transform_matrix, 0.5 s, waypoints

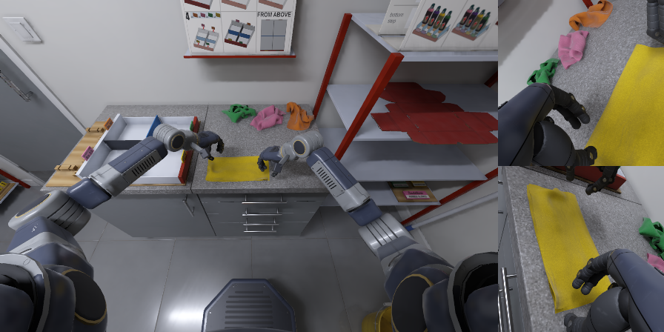R 541 -78 49, -3 -2 -100, 67 74 -4, 32, tips 15 23 124, 24 70 125, 7 70 125, -10 40 66, -21 40 59. L 606 136 78, 11 -8 -99, -81 57 -13, 30, tips 15 -25 125, 23 -69 126, 6 -70 126, -10 -40 66, -21 -39 60. Base. Head 0 52. Camera 111 0 636, 61 0 -79, 0 -100 0
right matrix: -0.738 0.674 -0.029 0.541 0.675 0.738 -0.023 -0.078 0.006 -0.037 -0.999 0.049; gripper: 0.032; thumb: 0.015 0.023 0.124; index: 0.024 0.070 0.125; middle: 0.007 0.070 0.125; ring: -0.010 0.040 0.066; little: -0.021 0.040 0.059
left matrix: -0.576 -0.810 0.108 0.606 -0.817 0.571 -0.079 0.136 0.002 -0.134 -0.991 0.078; gripper: 0.030; thumb: 0.015 -0.025 0.125; index: 0.023 -0.069 0.126; middle: 0.006 -0.070 0.126; ring: -0.010 -0.040 0.066; little: -0.021 -0.039 0.060
base: 0.000 0.000 0.000
head: 0.000 0.908

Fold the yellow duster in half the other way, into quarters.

right matrix: -0.705 0.707 -0.051 0.537 0.709 0.703 -0.051 -0.077 0.000 -0.072 -0.997 0.017; gripper: 0.033; index: 0.024 0.069 0.125; little: -0.022 0.040 0.058
left matrix: -0.576 -0.810 0.111 0.605 -0.817 0.571 -0.079 0.136 0.001 -0.136 -0.991 0.079; thumb: 0.015 -0.024 0.125; index: 0.023 -0.068 0.126; ring: -0.010 -0.040 0.067
